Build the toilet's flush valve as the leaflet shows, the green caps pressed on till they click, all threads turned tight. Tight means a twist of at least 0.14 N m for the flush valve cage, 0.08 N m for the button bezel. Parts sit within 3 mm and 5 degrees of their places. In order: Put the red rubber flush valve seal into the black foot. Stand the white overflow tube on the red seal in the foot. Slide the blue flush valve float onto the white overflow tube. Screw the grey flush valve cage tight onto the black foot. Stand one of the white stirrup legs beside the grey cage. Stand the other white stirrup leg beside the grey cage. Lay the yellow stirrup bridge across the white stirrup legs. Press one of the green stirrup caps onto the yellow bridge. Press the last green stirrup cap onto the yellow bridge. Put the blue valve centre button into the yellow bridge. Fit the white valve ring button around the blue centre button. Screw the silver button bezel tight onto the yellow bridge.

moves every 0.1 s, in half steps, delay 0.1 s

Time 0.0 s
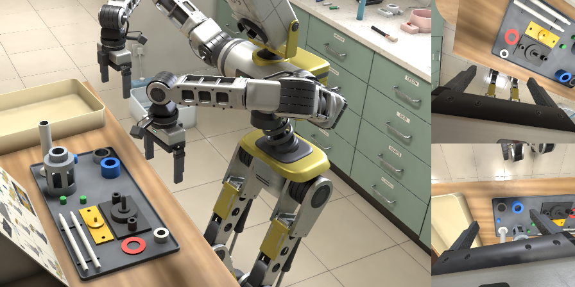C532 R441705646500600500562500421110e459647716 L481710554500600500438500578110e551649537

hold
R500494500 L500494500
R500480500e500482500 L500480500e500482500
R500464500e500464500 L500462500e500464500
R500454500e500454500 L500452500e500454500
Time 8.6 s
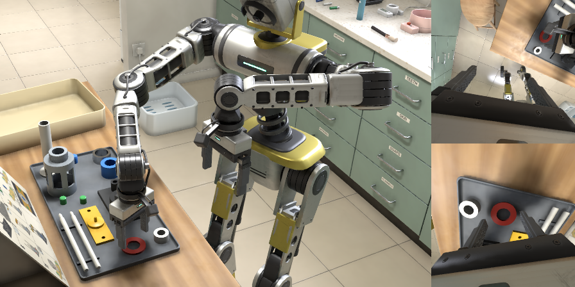C532 R463758546500600500440500420071e455689616 L517697528500600500438500578110e589639532

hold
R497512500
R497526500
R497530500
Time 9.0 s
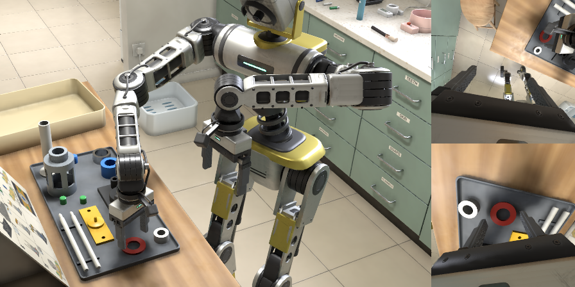C532 R462760546500600500440500420071e456691616 L517697528500600500438500578110e589639532

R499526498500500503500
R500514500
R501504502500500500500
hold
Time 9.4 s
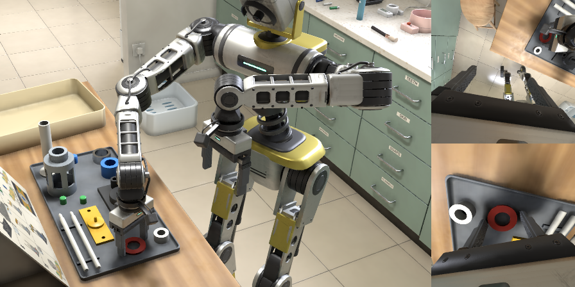C532 R462764546499600500440499420071e457692616 L517697528500600500438500578110e589639532

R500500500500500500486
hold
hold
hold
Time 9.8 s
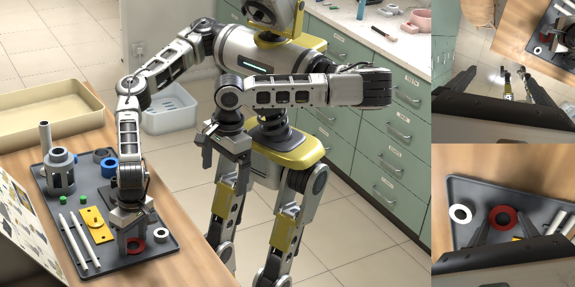C532 R462764546499600500440499420060e457692616 L517697528500600500438500578110e589639532

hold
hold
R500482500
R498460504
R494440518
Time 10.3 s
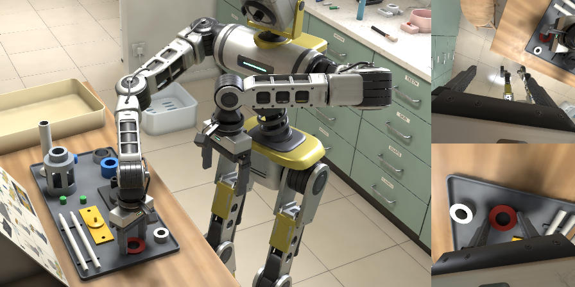C532 R462762546499600500440500420058e456690616 L517697528500600500438500578110e589639532

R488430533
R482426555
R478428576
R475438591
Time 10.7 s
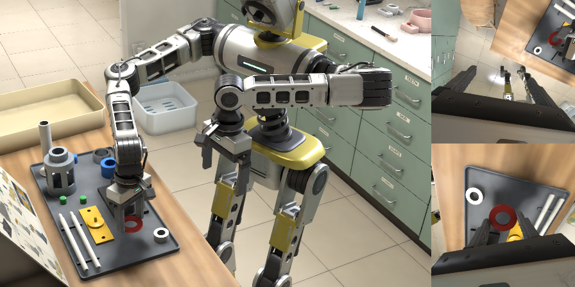C532 R459746555499600499440499420058e444682628 L517697528500600500438500578110e589639532

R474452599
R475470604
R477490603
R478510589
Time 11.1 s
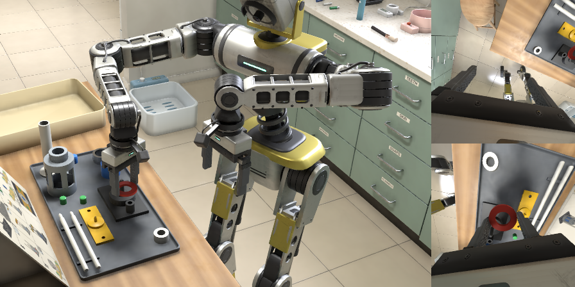C532 R454737577499600499440499420058e433679649 L517697528500600500438500578110e589639532

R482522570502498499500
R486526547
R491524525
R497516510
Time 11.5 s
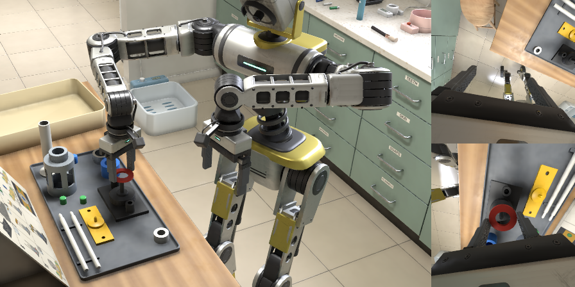C532 R450741590500600499441499419058e431681660 L517697528500600500438500578110e589639532

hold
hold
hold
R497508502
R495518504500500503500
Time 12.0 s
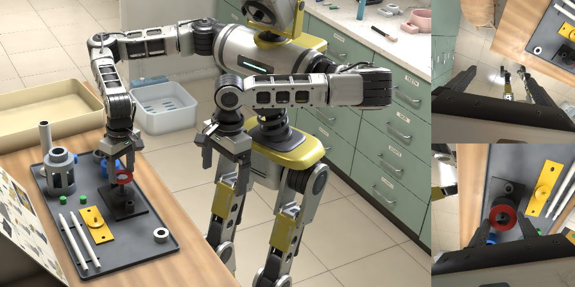C532 R450743591500600500441500419058e431681660 L517697528500600500438500578110e589639532

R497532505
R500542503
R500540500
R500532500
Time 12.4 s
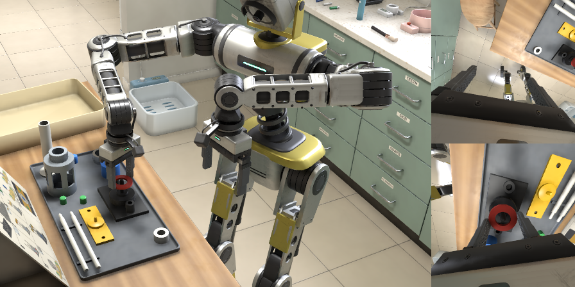C532 R450750591498600500441499419059e432684660 L517697528500600500438500578110e589639532

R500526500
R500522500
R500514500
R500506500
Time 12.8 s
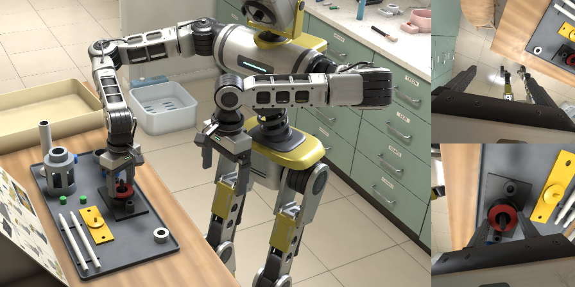C532 R450756591498600500441499419060e432686660 L517697528500600500438500578110e589639532

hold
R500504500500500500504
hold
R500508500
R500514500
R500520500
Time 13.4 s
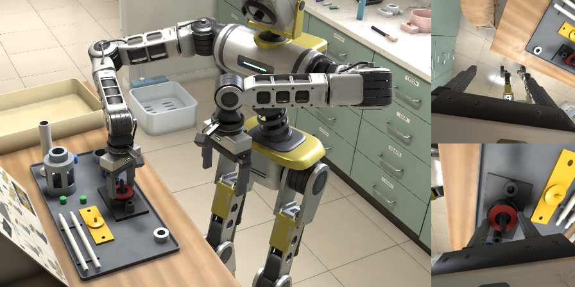C532 R450756591498600500441499419061e432687660 L517697528500600500438500578110e589639532

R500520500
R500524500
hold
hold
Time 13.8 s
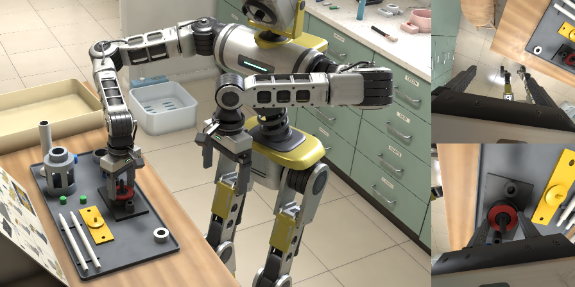C532 R450757591498600499441499419061e432687659 L517697528500600500438500578110e589639532

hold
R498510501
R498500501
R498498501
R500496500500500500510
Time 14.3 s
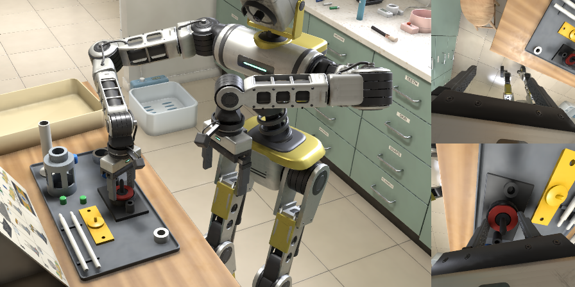C532 R450757591498600500441499419061e432687660 L517697528500600500438500578110e589639532

hold
R500498500
hold
hold
hold
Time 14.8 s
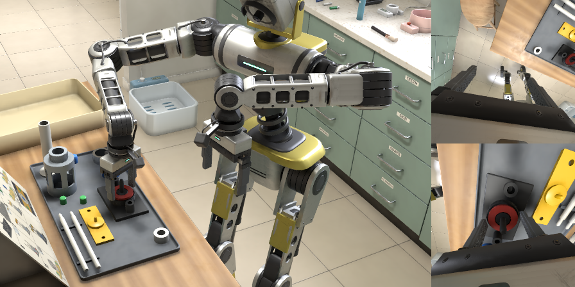C532 R450757591498600499441499419071e432687660 L517697528500600500438500578110e589639532

R500480500
R500458500
R500442500
R498436501
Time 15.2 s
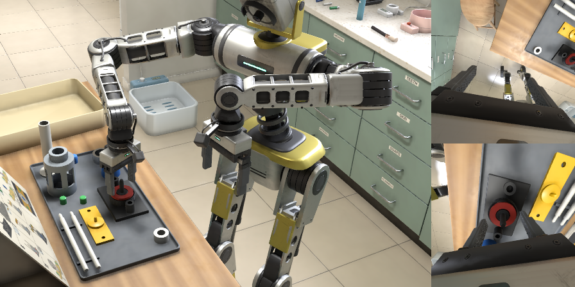C532 R450749591498600499441498419071e431684661 L517697528500600500438500578110e589639532

R492444503
R482456509e496476514
R465458517e494470528
R448452528e495476539
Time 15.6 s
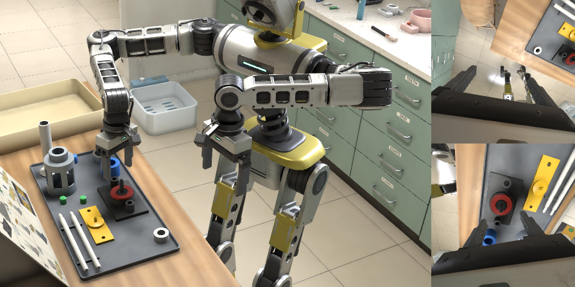C532 R445738593498600499441498419071e430678664 L517697528500600500438500578110e589639532

R432442536e497478548
R421438542502502499477e498474550
R415438547e501476553
R412442549e502482547
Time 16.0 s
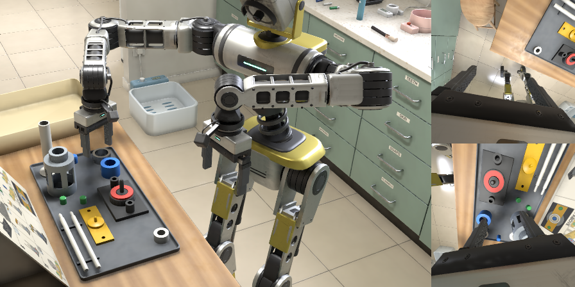C532 R429725603499600500440499420048e430673675 L517697528500600500438500578110e589639532

R406452552500500500500e505486542
R404466556e506488536
R404478556
R407492556502500499500
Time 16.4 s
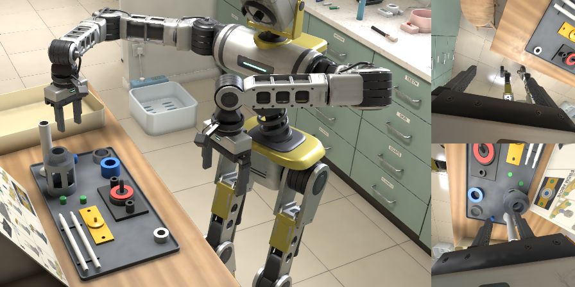C532 R408716614500600499440499420048e431670683 L517697528500600500438500578110e589639532

R419504549
R436510538
R457514526
R477516516
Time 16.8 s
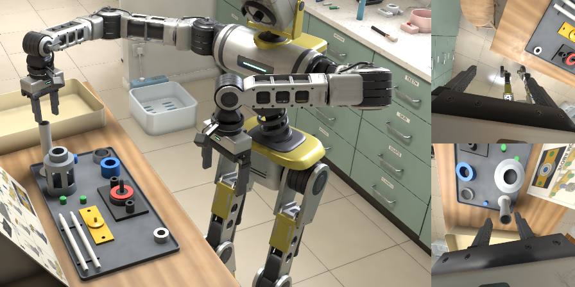C532 R394718623501600500440500420048e431671684 L517697528500600500438500578110e589639532

R489512506
hold
hold
hold
R500514497
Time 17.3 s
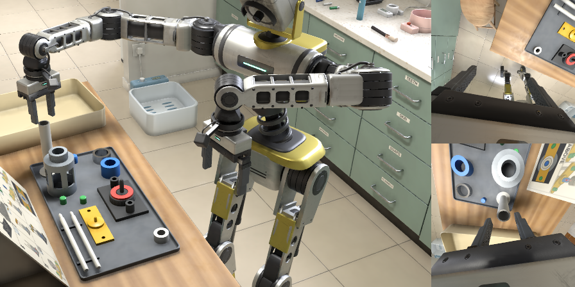C532 R392719624500600500440500420048e431671684 L517697528500600500438500578110e589639532

R499528496
R500538497
R499540498
R500536500
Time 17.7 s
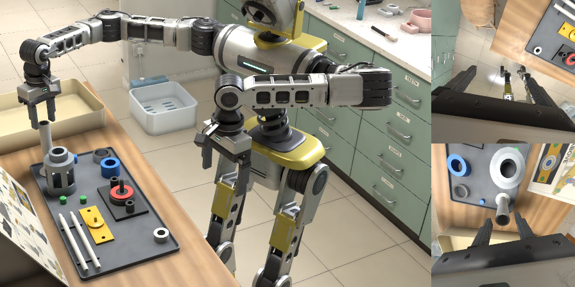C532 R392726623500600500440500420048e431673684 L517697528500600500438500578110e589639532

R500528500
R500516500
hold
hold
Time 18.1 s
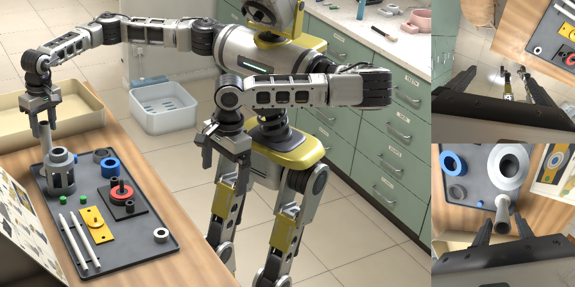C532 R392731623500600500440500420048e431675684 L517697528500600500438500578110e589639532

R500500500500500500476
hold
hold
hold
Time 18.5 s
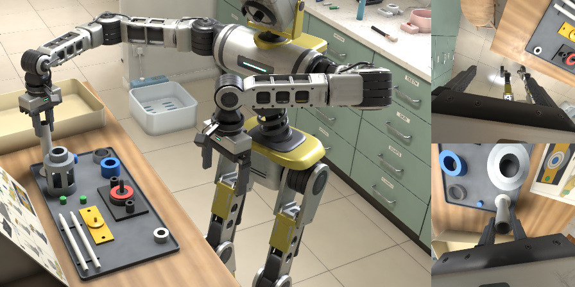C532 R392731623500600500440500420030e431675684 L517697528500600500438500578110e589639532

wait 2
R507484502
R517468505
R536456513
R555452515
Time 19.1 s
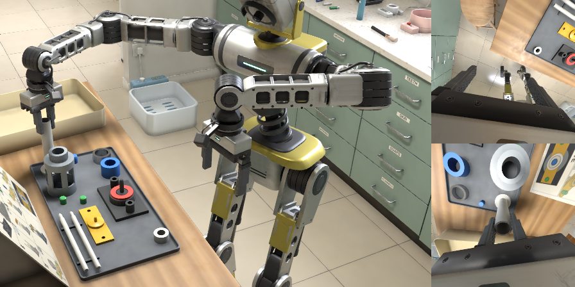C532 R395726624500600500440500420030e432673687 L517697528500600500438500578110e589639532

R574444516
R587438510
R594438500
R597440487
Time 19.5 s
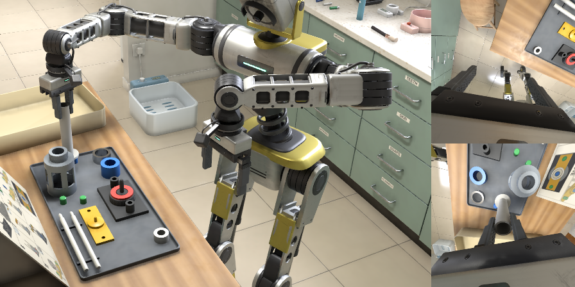C532 R412714627499600500440499420030e434670695 L517697528500600500438500578110e589639532

R596444470e495482484
R595452453e488476459
R588466433
R579480420
